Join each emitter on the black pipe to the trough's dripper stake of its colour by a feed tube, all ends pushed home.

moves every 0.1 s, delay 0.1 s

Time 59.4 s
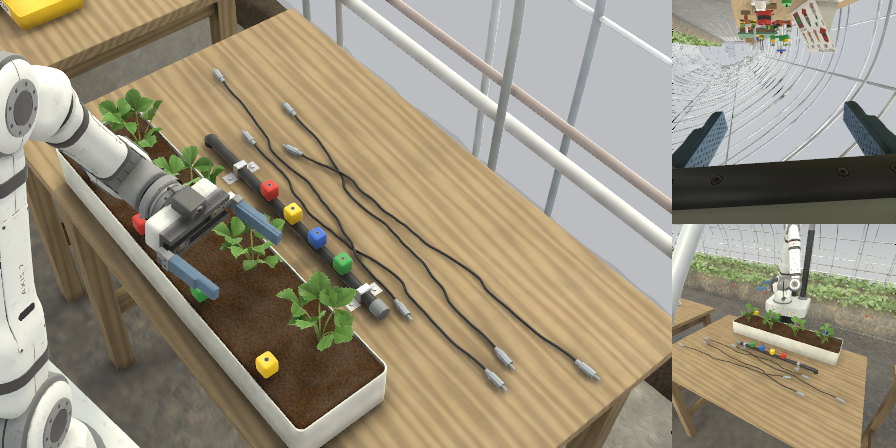C549 R476728429578513439561506579110e418644414

hold
B500500504
B501500515
B503500533
B505500553
R499500501 B506501571
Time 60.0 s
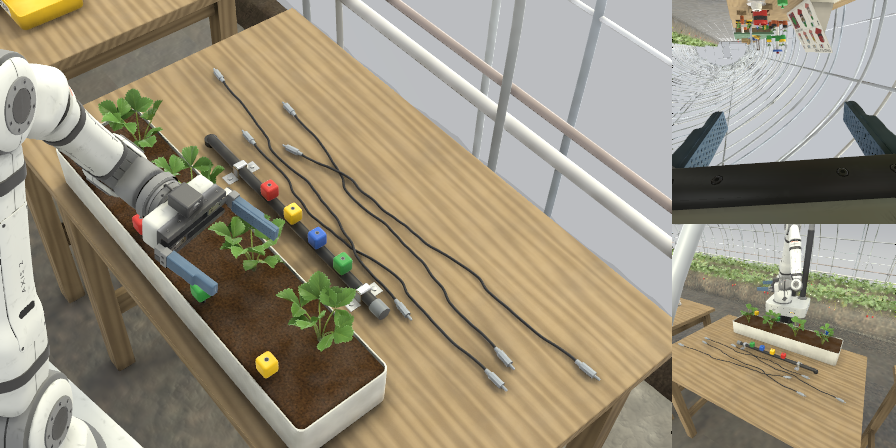C549 R473728435582513444556506583110e417644416

B507501585
B509502597
R499500501 B510503604
B509503604
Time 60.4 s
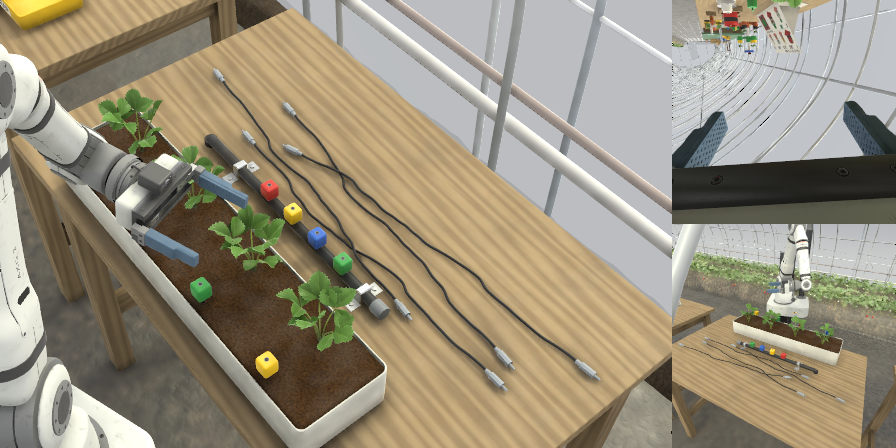C549 R461729450591513460539506592110e410644420

B508503601
B508506587
B506506570
R502500499 B502505552
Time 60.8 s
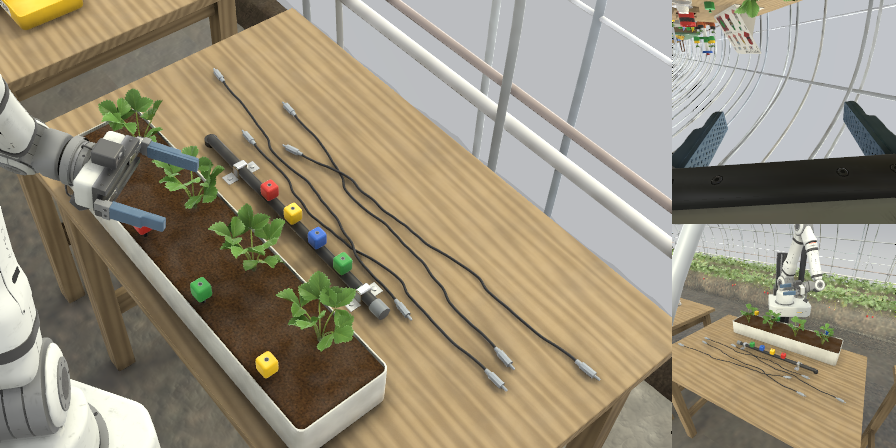C549 R448729462596512477523506597110e402644424

B501507531
B504508516
B514508509
R502500499 B526508503
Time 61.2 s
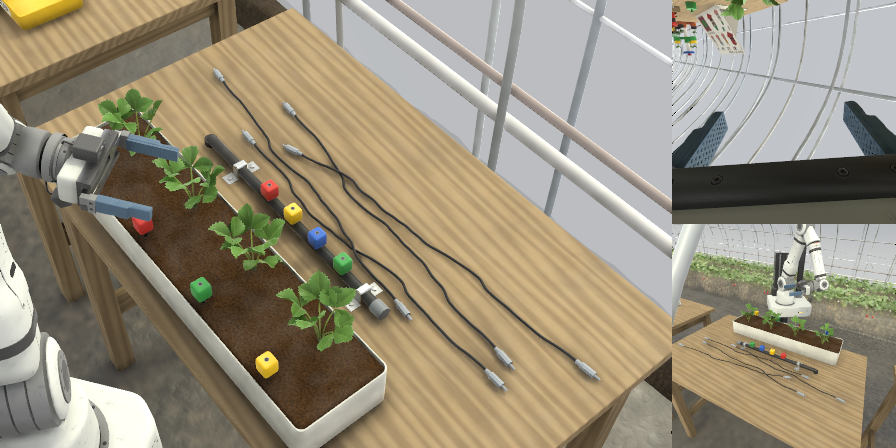C549 R444728466598513483516506599110e400644425

B533507492
B530505484
B520505482
hold
